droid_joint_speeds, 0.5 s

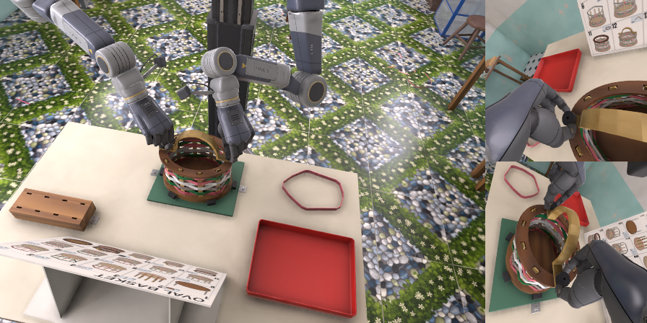R joints 56 69 -109 108 63 -43 2, 415 -90 150, 0 0 -100, 55 84 0, 9, tips 16 31 124, 15 64 125, 6 45 63, -10 42 56, -22 42 51. L joints 23 24 -73 107 -15 -111 80, 418 94 151, 1 0 -100, -80 -59 0, 10, tips 14 -29 124, 15 -64 125, 7 -45 63, -10 -42 56, -22 -42 51. Torso joints 660. Base. Camera 977 170 813, -63 -5 -77, -16 98 7

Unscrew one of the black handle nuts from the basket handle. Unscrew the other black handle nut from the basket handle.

[0.02, -0.10, 0.02, 0.07, -0.31, -0.11, 0.36, 1.00, -0.003, -0.017, 0.006, -0.002, 0.014, 0.006, 0.000, 0.000, 0.000, 0.000, 0.000, 0.000, 0.000, 0.000, 0.000, 0.18, -0.04, -0.13, 0.08, 0.02, 0.14, -0.20, 1.00, -0.002, 0.016, 0.006, -0.001, -0.014, 0.005, 0.000, 0.000, 0.000, 0.000, 0.000, 0.000, 0.000, 0.000, 0.000, 0.000, 0.000, 0.000, 0.000]
